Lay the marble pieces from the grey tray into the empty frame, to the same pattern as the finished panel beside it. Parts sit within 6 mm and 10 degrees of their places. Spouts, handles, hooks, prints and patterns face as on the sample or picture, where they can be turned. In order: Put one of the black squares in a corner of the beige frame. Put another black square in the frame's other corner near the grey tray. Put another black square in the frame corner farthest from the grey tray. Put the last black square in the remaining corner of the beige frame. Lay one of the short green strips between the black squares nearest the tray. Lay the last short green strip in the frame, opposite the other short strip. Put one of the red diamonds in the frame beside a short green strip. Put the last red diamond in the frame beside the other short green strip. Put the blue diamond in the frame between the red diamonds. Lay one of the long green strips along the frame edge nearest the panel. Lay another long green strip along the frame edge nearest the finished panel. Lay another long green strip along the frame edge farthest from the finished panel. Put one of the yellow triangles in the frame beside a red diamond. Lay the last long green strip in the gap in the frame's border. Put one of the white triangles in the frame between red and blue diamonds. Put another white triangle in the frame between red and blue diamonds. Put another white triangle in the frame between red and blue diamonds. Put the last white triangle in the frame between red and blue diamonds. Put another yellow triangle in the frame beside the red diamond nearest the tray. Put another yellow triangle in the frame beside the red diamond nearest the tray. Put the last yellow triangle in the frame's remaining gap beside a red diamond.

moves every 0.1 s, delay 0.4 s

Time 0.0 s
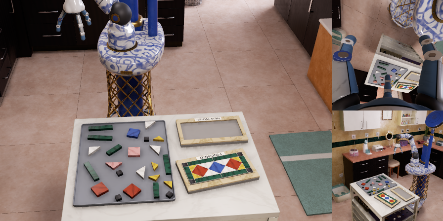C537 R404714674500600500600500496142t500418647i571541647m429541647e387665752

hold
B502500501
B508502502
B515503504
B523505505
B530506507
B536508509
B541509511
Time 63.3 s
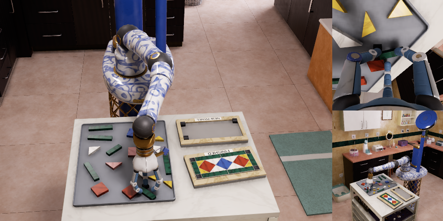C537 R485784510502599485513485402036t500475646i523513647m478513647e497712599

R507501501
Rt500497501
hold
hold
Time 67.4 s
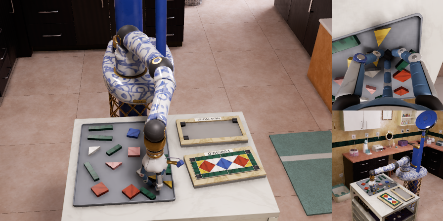C537 R493788517500600499435499424022t500482647i517510647m483510648e498717599

R500497500
R500493501
R502488502500498500500
R505486504500496500500
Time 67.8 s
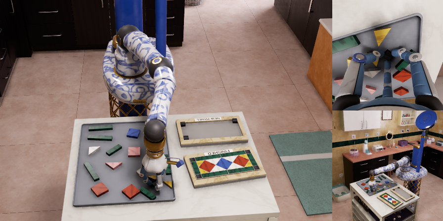C537 R493788517500600499435499424021t500482647i517509646m484509647e498717599

R512486508500491500500
R519488514501484500500
R527491521501477500500
R533495526500471500500
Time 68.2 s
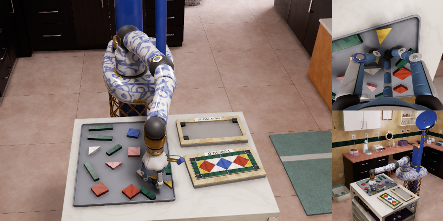C537 R493785518500600499437499422021t500482647i517509646m484509647e499715599

R541497532500465500500e538487531
R546498536500461501500e538488534
R549499538500458501500e534487535
R549500538501458500500e528488535
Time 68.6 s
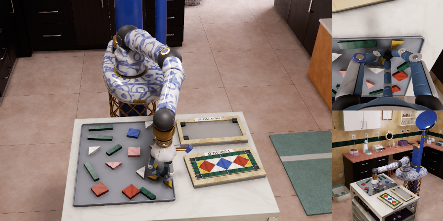C537 R502780524500600499459500409021t500483647i517509646m484509647e507710604

R548500538501458500500e525490534
R548499538500458500500e522489534
R549499538500458500500e518489533
R549500538501458500500e515492531
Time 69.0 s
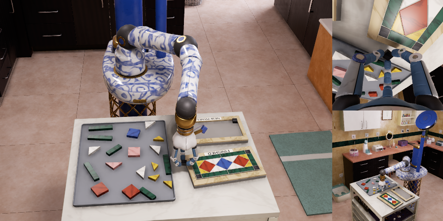C537 R519780537500600499508499400021t500482647i517509646m484509647e522704619

R548500538501458501500e513494529
R549500538500458500500e511494527
R548499538500458500500e510496525
R547499537501459500500e508498522
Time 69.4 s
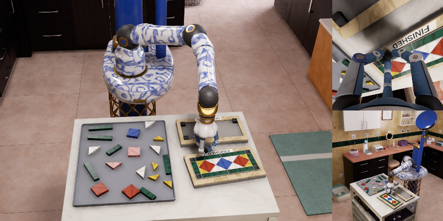C537 R540780554501600499565499424021t500482647i517509646m484509647e532699633

R543500533501463500500e506500517
R537501529500467500500e505501514
R529502523500474499500e504502511
R523502518500481499500
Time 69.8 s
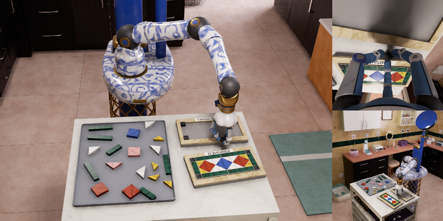C537 R561780570500600499597500476021t500482647i517509646m484509647e537696646

R515502511501488499500
R508502506501493500500
R503501502500497500500
hold
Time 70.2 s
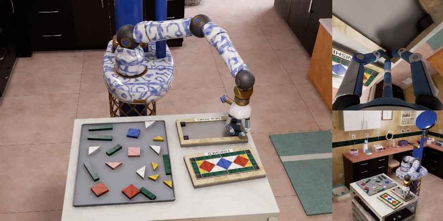C537 R578780583500600499596500527021t500482647i517509646m484509647e539697652

hold
hold
hold
R498500500498503495500i497499499
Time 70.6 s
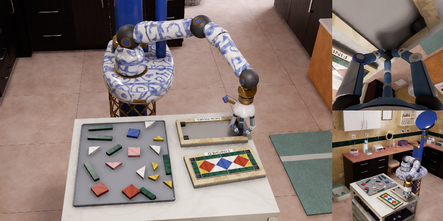C537 R582781586500600500593500536021t500482647i517509646m484509647e540698653

R497501500497505491500
R497501500498504493500
R499502500499502497500
R500503500
R500504500
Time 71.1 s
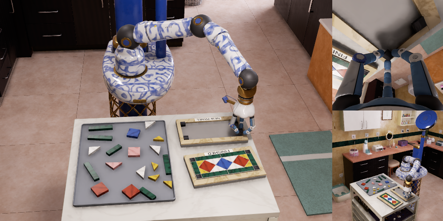C537 R581781586503600499594498535021t500483647i517509646m484509647e540696654

hold
hold
hold
hold
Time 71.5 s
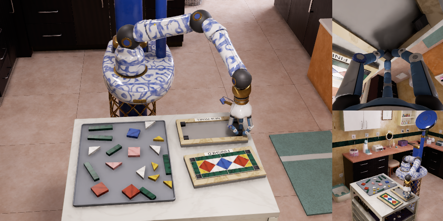C537 R581782585509599496595492531021t500483647i517509646m484509647e539693656

hold
Rt500502499i498499499m502499499
Rt500499500i499500500m501500500
Ri501501500m499500500
Rt500498500i502501500m498501500
Rt500498500i502501500
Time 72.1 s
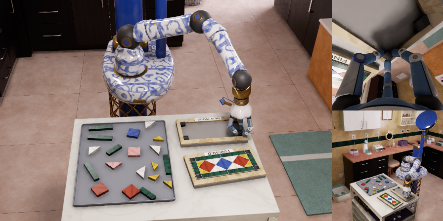C537 R581783585509599496595492531021t500483647i517509646m484509647e539694656

Rt500498500i502501500m498501500
Rt500498500i501501500
Ri499500500
R502500499i499500500
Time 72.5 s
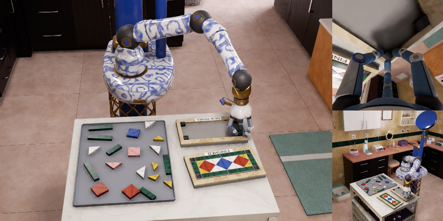C537 R581783585509599496595492531025t500481647i518510646m482510647e539694656

R505500497
R506500497
hold
hold
hold
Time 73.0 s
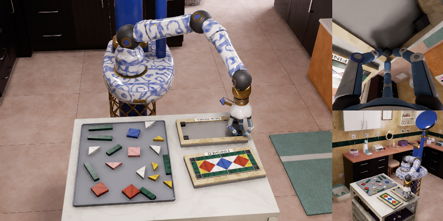C537 R581783585509599496595492531028t500479647i519511646m481511647e539694656

hold
hold
R500493499t500495500i505503501m496502500
R499487499t500493500i507504501m494503500
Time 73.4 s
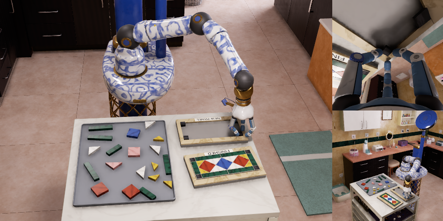C537 R583783585509599496595492531028t500478647i519511646m481511647e539695654

R490485498500502501500i506503500
R479486497501505501500e497489505
R464487495501509500500
R452489492501512500500
R440491490502514501500e489478500
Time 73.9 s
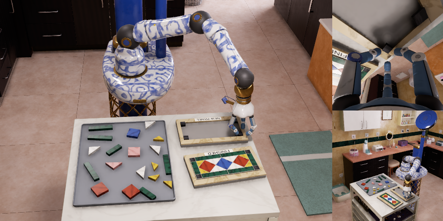C537 R582780584509599496595492531037t500473647i523513647m477513647e539694654

R434492488502515502500e489481497
R432494488502516502500e489483494
R431496488502517502500e489486490
R431498488502517502500e489489486
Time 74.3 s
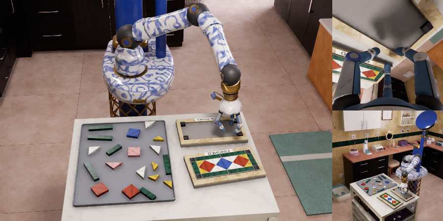C537 R566775582509600496598492517042t500471647i525514647m475514647e536686656

R431499488502517502500e488492483
R431500488501517502500e488494480
R432502488501516502500e488497477
R432503488501516502500e487499473
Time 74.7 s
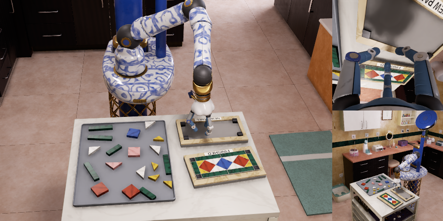C537 R537773577507600497600493493042t500471647i525514647m475514647e531678654

R432504488501516502500e485502470
R432505488501517502500e483505467
R431507489501517502500e481508465
R432508489501516502500e478510463
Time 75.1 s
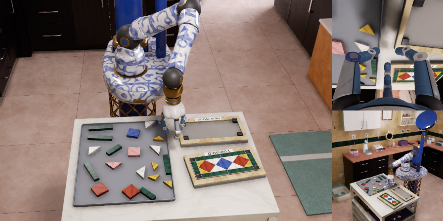C537 R511773572505600498596494472042t500471647i525514647m475514647e526675645

R434510489501516502500e476513462
R441512490501514502500e477514466
R451513492500512502500e479514471
R467512495500508501500e485512480
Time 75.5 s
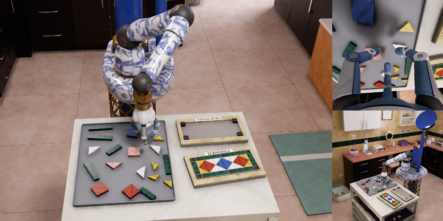C537 R482776568503600498586497450042t500471647i525514647m475514647e518677631

R480511497500505501500
R491507499
R498503500
R500501500
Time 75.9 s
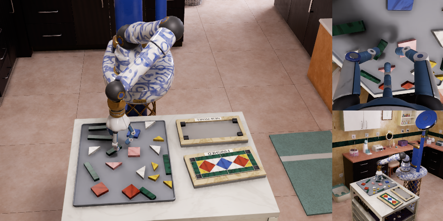C537 R455781563500600500573500432042t500471647i525514647m475514647e508682616

hold
hold
hold
hold
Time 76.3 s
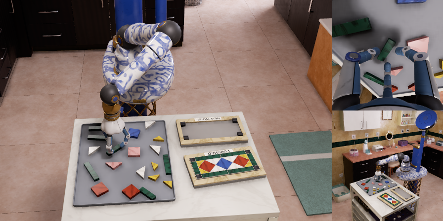C537 R452784563500600500571500430042t500471647i525514647m475514647e505685613

R500506500
R500512501500501500500
R500511500
R500507500
R500503500
hold
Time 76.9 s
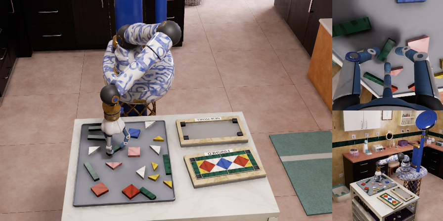C537 R452785563500600500571500430042t500471647i525514647m475514647e505686612

hold
R500500501t500504500i498499500m504498500
Rt500506500i496498500m506497500
R500500500i496498500
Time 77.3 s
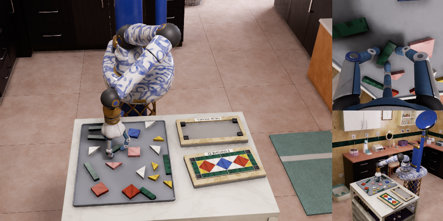C537 R452788563500600500571500429042t500471647i525514647m475514647e505687611

Rt500506500i496498500m506497499
Ri496498500
Rt500501499i496497500m501499499
Rt500503499i499499499m502498499
Rt500506498i496497498m506496498
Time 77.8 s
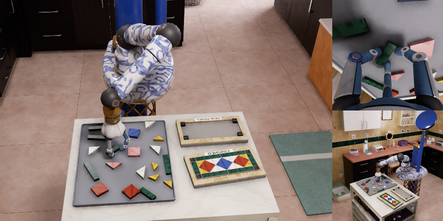C537 R452788563500600500571500429033t500476647i522513647m479512647e505687611

Rm505496498
hold
hold
R500496500
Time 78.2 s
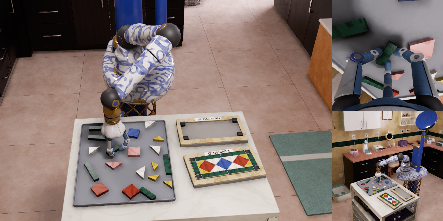C537 R452788563500600500571500429029t500477647i519512647m481511647e505687611

R500492500
R503489501
R507487503500498499500e506493508
R515486506500495499500i498496499m502495499
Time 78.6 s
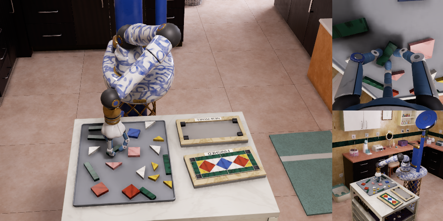C537 R452788563500600500571500429027t500479647i519512646m483511646e505687611

R524488509500491500500
R535491513500488500500
R544494517500485500500e523487531
R552497521500481500500e526489536
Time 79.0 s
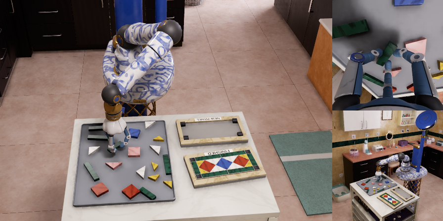C537 R454783563500600500572499431027t500479647i518512646m483511646e506685613

R558499523500479500500e524489539
R560500524501479500500e521489540
R560500524501479500500e519492540
R561500524500478500500i500497499e516493539
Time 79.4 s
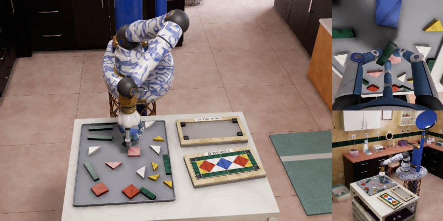C537 R470780570500600499584499446026t500478647i518511646m483511647e513679624

R560500523500479500500e514495537
R555500522500481499500e511497532
R548501519501483499500e508499526
R538502515501486500500e506501519
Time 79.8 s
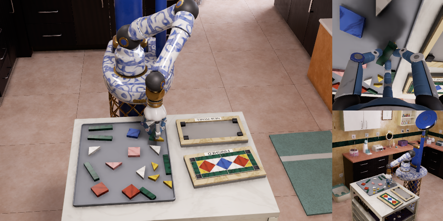C537 R495780580500600499597500474026t500478647i518511646m483511647e523675641

R529503511500489500500e504501513
R519502507500493499500e503501508
R510501504500497499500e501500503
R504500501e500500501
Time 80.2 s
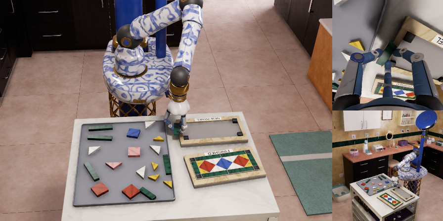C537 R518781588500600500600500502027t500478647i519511646m483511647e528673655

R501500500
hold
hold
hold
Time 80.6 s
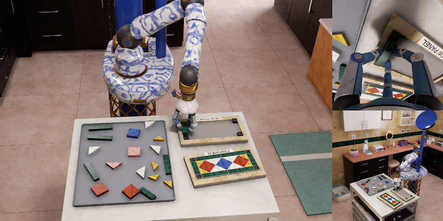C537 R525782591500600499599500510027t500478647i519511646m483511647e530674659

R500501500500499500500
R499503500
R499505500
R499506500500500499500
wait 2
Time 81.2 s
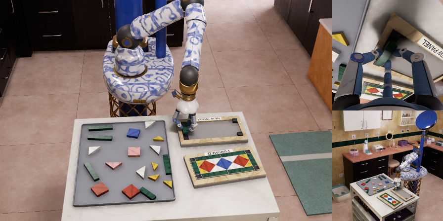C537 R525782591500600499599500510027t500478647i519511646m483511647e529674659

hold
Rt500503499i500498500m501498499
R500500500t500500501i499500500m501500500
Rt500499500i501501500m499500500
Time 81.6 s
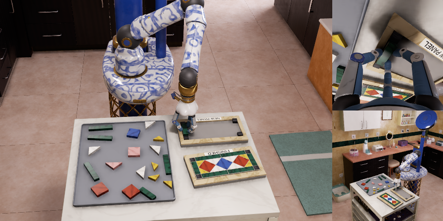C537 R525784591501600499599499511027t500478647i519511646m483511647e530675658

Rt500498500i502501500m498501500
Rt500498499i503501500m497501500
Rt500497500i503501500m497501500
Rt500496500i503501500m496502500
Rt500498500i501500500
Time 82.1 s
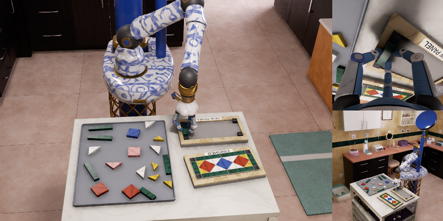C537 R525784591501600499599499511028t500477648i519512646m483512647e530675658

Rt500499499m498501500
hold
R499500500
R497500500
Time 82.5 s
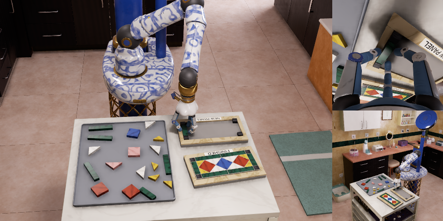C537 R525784591501600499599499511034t500474648i522513646m480513647e530675658

R496500500
hold
hold
hold
Rt500501500
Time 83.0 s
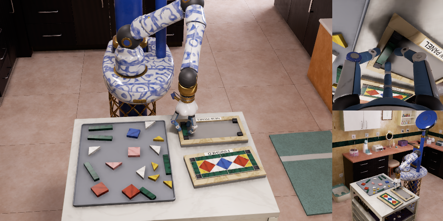C537 R524784591501600499599499511037t500473647i522513646m478514647e529675658

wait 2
R499493500t500497500i503501501m497501500
R499487498500501500500
R496483491499504500500i503501500
R493484481498509500500i501501500e500500496
R487485468497516500500e501506486
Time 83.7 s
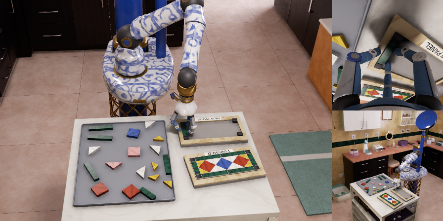C537 R524784591501600499599499511036t500474647i522513646m478514647e529674658

R483487456497521499500e500511475
R479489447496525498500e498515466
R476491442495528497500e496518461
R475493440495529497500e493520458
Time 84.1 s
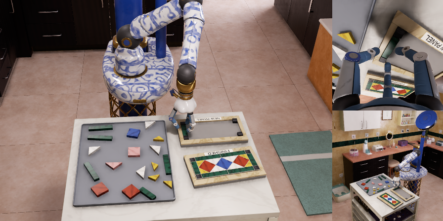C537 R522778587501600498600499505042t500471647i525514647m475515647e528673658

R476496439495530496500e490522457
R476498438495530496500e486524456
R475500439494529495500e482524457
R475502439494529494500e477525457
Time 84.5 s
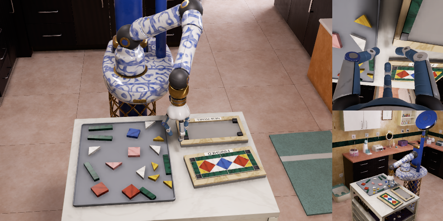C537 R513773566502600492595496470042t500471647i525514647m475515647e527679644

R476504439494529494500e473527457
R476507439495529493500e467530457
R476509440495529493500e461532459
R479511447495525493500e460530465
